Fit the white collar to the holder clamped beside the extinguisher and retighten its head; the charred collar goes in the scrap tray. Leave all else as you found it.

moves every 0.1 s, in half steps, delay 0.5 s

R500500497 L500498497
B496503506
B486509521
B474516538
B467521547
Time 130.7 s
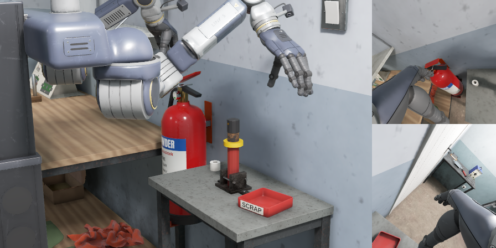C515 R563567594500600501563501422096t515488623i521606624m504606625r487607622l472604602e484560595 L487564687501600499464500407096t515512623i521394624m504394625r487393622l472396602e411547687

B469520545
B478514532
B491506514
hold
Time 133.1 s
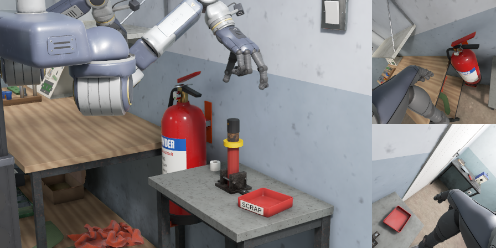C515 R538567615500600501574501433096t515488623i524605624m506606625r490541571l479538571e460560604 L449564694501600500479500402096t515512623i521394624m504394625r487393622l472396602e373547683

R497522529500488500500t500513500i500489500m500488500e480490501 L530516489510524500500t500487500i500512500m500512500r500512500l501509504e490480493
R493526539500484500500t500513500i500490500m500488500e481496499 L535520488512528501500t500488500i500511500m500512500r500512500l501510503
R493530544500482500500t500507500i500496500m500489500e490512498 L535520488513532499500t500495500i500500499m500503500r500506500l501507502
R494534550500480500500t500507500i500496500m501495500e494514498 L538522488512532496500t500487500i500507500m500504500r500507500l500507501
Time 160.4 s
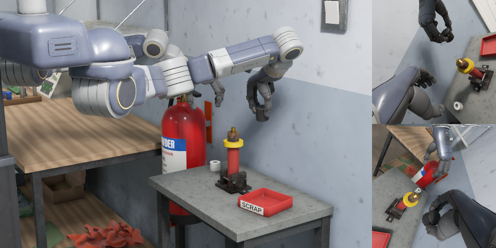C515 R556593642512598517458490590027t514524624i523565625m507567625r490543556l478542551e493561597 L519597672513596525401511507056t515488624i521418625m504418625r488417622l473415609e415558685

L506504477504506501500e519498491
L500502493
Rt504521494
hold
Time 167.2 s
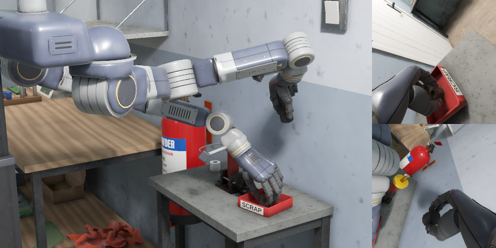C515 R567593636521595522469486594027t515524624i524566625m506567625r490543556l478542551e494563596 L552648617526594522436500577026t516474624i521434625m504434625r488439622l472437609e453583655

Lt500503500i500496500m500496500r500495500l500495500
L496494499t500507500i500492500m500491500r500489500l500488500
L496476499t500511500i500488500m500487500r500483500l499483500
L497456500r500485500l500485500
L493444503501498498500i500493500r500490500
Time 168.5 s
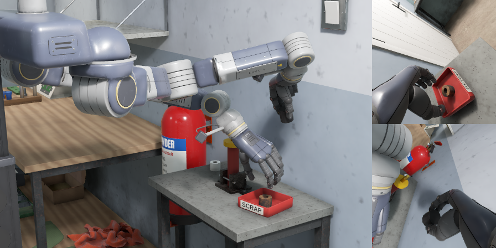C515 R567593636521595522469486594027t515524624i524566625m506567625r490543556l478542551e494563596 L547632621525594524431500572056t516489624i521418625m504418626r488418622l472416609e448572665

L438438557499480502500e440466534
L437440556500480503500e438468530
L438442557502478501500e436468526
L441448564500478500500e434472522
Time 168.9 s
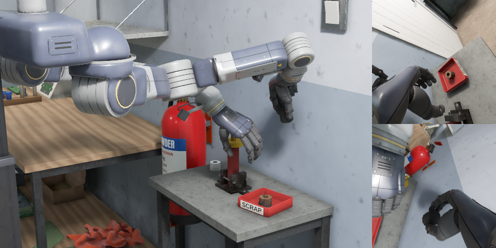C515 R567593636521595522469486594027t515524624i524566625m506567625r490543556l478542551e494563596 L534619634521594527421500561056t515488624i521418625m504418626r488418622l473415609e434565677

L445462571500476500500e434480517
L461494580500476503500e449498511
L480524584500476503500e464512506
L501554576500480500500e482528502
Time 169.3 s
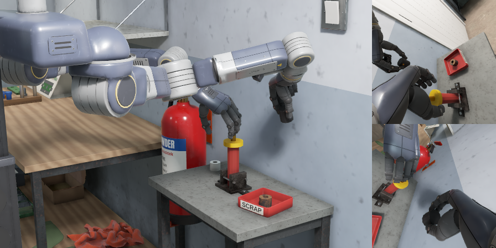C515 R567592636521595522469486594027t515524624i524566625m506567625r490543556l478542551e494562596 L520605647516594530412500548056t515488624i521418625m504418626r488417622l473415609e420558684

L516572565500486500500
L524580556502488501500
L527584553502488501500
L527582553501488498500e525544488
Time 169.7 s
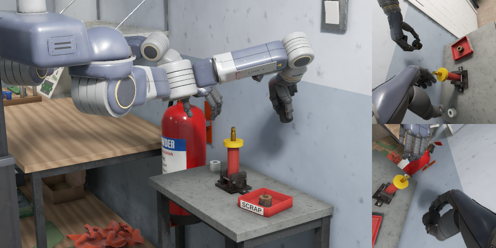C515 R567592636521595522469486594027t515524624i524566625m506567625r490543556l478542551e494563596 L510601664510594532405500531056t515488624i521418625m504418626r488417622l473415609e408557687

L528582551501490498500e528536488
L524578549501490498500
L523570543501490498500
L519552533501494498500
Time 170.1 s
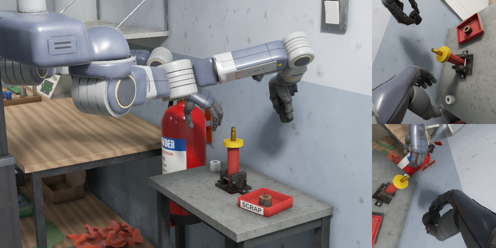C515 R567593636521595522469486594027t515524624i524566625m506567625r490543556l478542551e494563596 L513617678506594533402499520056t515488624i521418625m504418626r488417622l473415609e410566685

L512534521501496498500
L505514511
hold
L498498496
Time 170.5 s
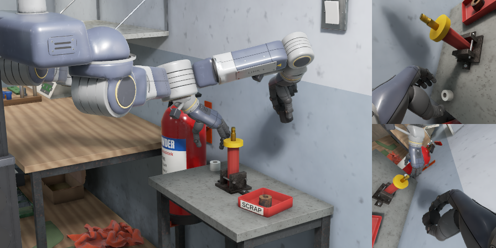C515 R567593636521595522469486594027t515524624i524566625m506567625r490543556l478542551e494563596 L519635690504594534401500512056t515488624i521418625m504418626r488417622l473415609e415574683

Rt502521494m499490496
L500502497t500496500i500504500m500505500r500504500l500504500
L502516497t500495500i500505500r500505500l500505500
L505530493t500495500m500505500r500505500
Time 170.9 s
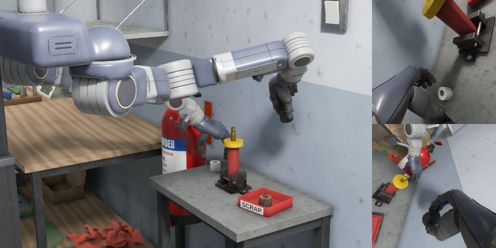C515 R567592636521595522469486594027t515524624i524566625m506567625r490543556l478542551e494563596 L521641695503594534400500509056t515488624i521418625m504418626r488417622l473415609e417577681

L502536494t500496500i500505500m500506500r500505500l500504500
L500532497t500496500i500505500m500506500r500505500l500505500e513510492
L498518499t500496500i500505500m500506500r500505500e512502496
Lt500496500i500505500m500506500r500506500l500505500e508500499
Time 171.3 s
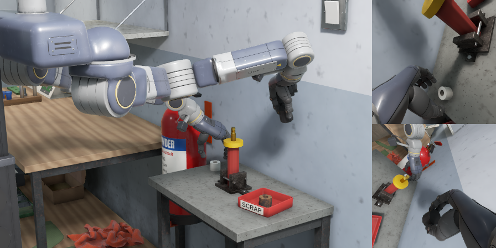C515 R567592636521595522469486594027t515524624i524566625m506567625r490543556l478542551e494563596 L521642695503594534400500509052t515487624i521420625m504420626r488419622l473418609e418578681

Lt500496500i500505500m500506500r500506500l500505500
Lt500496500i500505500m500506500r500506500l500505500
Lt500495500i500505500m500506500r500506500l500505500
Lt500495500i500505500m500506500r500506500l500505500
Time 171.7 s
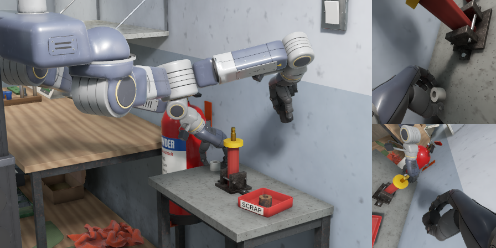C515 R567592636521595522469486594027t515524624i524566625m505567625r490543556l478542551e494563596 L522650694503594534400500509040t515482624i521426625m504427626r488426622l473423609e419580679

Lt500500499i500505500m500501499r500506500l500505500
Lt500497500i500501500m500502499r500505500l500507500
Lt501490498i499503499m500503498
L498494496t501483496i499505498m500505498
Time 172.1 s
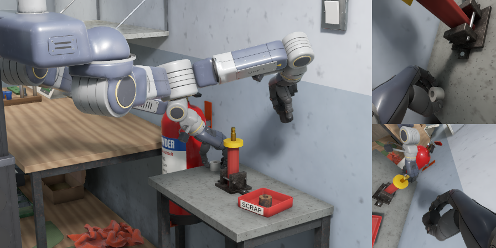C515 R567592636521595522469486594027t515524624i524566625m505567625r490543556l478542551e494563596 L522650694503594534400500509030t515478625i521432625m504434626r488433622l473429609e419580679

L498476496t501485496
L500454493t500486497i500507498m501506498r500501500l500501500
L503436478500502500500t500488497m501507498
L507424461500506503500
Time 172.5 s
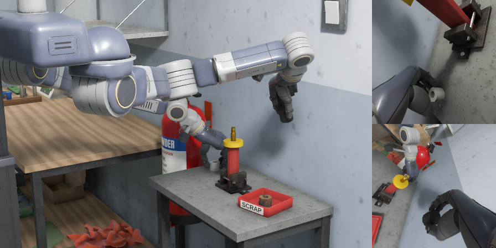C515 R567592636521595522469486594027t515524624i524566625m505567625r490543556l478542551e494563596 L522650694503594534400500509028t515478625i521435626m504435626r488439622l472436609e419580679

L512418448500508503500e514458508
L515416440500508500500e518456505
L515416440500508500500e518458503
L515416440500510500500e522456500
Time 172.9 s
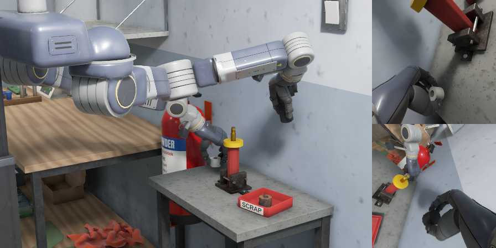C515 R567593636521595522469486594027t515524624i524566625m505567625r490543556l478542551e494563596 L522643693503594534400500509026t515475624i521434625m504435626r488441622l472439609e418577681

L514416439500510500500
L515416440500508500500
L516418438500508500500
L516424435500510500500
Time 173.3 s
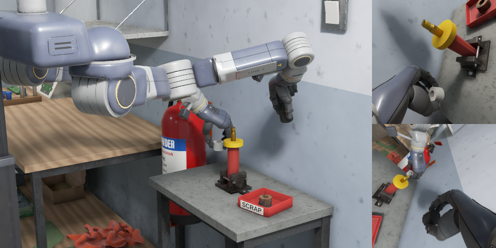C515 R567592636521595522469486594027t515524624i524566625m505567625r490543556l478542551e494563596 L525626682505594534401500515026t515475624i521435625m504435626r488441622l472439609e421567682

L515446430500510500500e534468487
L515470430500510500500e536480484
L512500448500508500500e526498487
L508518471
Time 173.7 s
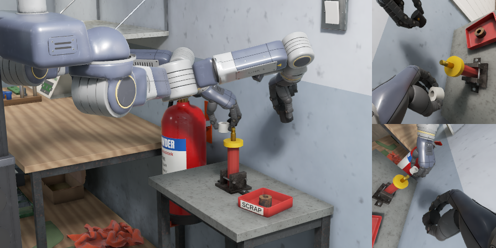C515 R567592636521595522469486594027t515524624i524566625m505567625r490543556l478542551e494563596 L529607669507594534402500522026t515475624i521435625m504435626r488441622l472439609e426558682

L501516488
L498506496
hold
L498498499500502500500
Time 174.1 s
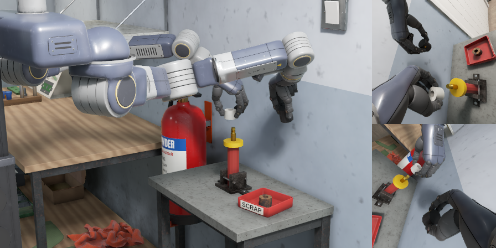C515 R567592636521595522469486594027t515524624i524566625m505567625r490543556l478542551e494563596 L533598655510594533404500529026t515475624i521435625m504435626r488441622l472439609e433554679

hold
hold
hold
hold
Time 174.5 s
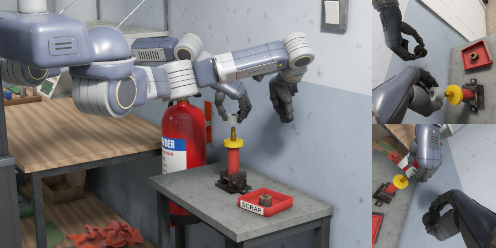C515 R567593636521595522469486594027t515524624i524566625m505567625r490543556l478542551e494563596 L533601653510594533404500530026t515475624i521435625m504435626r488441622l472439609e433555678

Rt501521495i499490497
L498500496
hold
hold
hold
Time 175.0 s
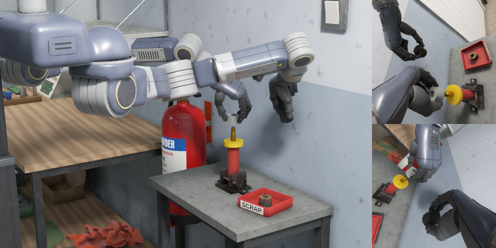C515 R567593636521595522469486594027t515524624i524566625m505567625r490543556l478542551e494563596 L533601653510594533405500530026t515475624i521435625m504435626r488441622l472439609e433555678

L500506500
L499514502
L497518500
L498516499
L498520499
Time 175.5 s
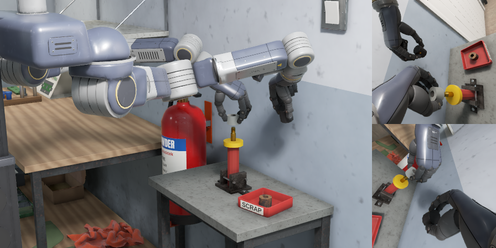C515 R567593636521595522469486594027t514524624i524565625m506567625r490543556l478542551e494563596 L533601653510594533405500530026t515475624i521435625m504435626r488441622l472439609e433555678

L498524499
L498530499
L498532499e501512498
L498528499
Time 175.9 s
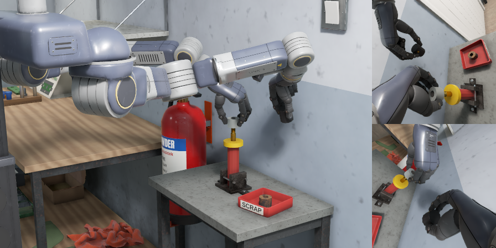C515 R567593636521595522469486594027t514524624i524565625m506567625r490543556l478542551e494563596 L533604653510594533405500530026t515475624i521435625m504435626r488441622l472439609e433557678

L500518497
L497510498
hold
Lt501486497
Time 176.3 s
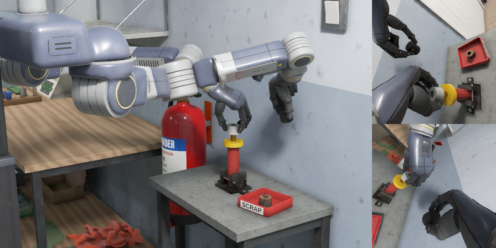C515 R567592636521595522469486594027t514524624i524565625m506567625r490543556l478542551e494563596 L533610653510594533405499530026t515475624i521435625m504435626r488441622l472439609e433560678

Lt501485497i499508498
Lt501488497i499506498m500505498
L498500499500498500500t500496499i500502499m500502499
Lt500501500i500499500m500499500r500499500l500499500
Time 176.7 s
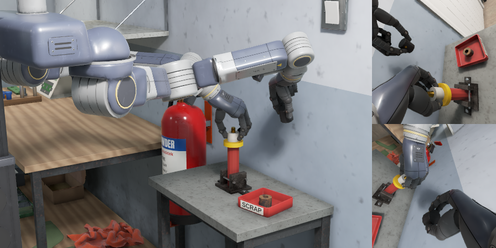C515 R567592636521595522469486594027t514524624i524565625m506567625r490543556l478542551e494563596 L533614653510594533405500530026t515476624i521435625m504435626r488441622l472439609e433562678

L500500497500498500500t500502500i500498500m500498500r500497500l500497500
Lt500503500i500496500m500497500r500496500l500496500
Rt501521494i498490497m501490497 Lt500504500i500495500m500496500r500495500l500495500
L498494499t500511500i500488501m500486500r500481500l500483500
L498476499i500487500m500486499r500482500l500484500
L496456499i500490500l500486500
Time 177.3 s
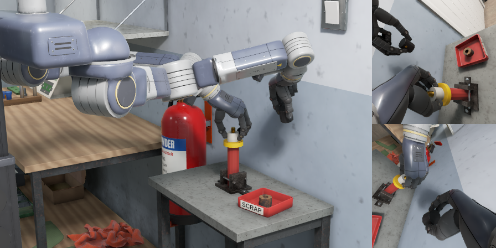C515 R567593636521595522469486594027t514524624i524565625m506567625r490543556l478542551e494563596 L533614653510594533404500529028t515477624i521434625m504434626r488441622l472439609e433562678

L487444505498496499500r500493499l501492499
L472440515495492497500
L448446532491482491500r500498500l500497500e446480525
R494498501 L425450548488474489500e419486532
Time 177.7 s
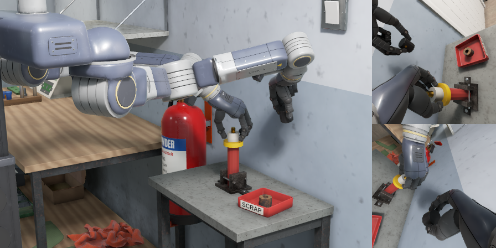C515 R567593636521595522469486594027t514524624i524565625m507567625r490543556l478542551e494563596 L534613653510594533404500529044t515484624i521425626m504425626r488429622l472427610e433561678

R475498512497500505500 L415454555486472488500e406496530
R451502524491502509500 L411458557488472486500e395502524
R429504538486502512500 L409464556489470485500e391508516
R414504547484502516500t503521494 L409466556489468485500e396512506
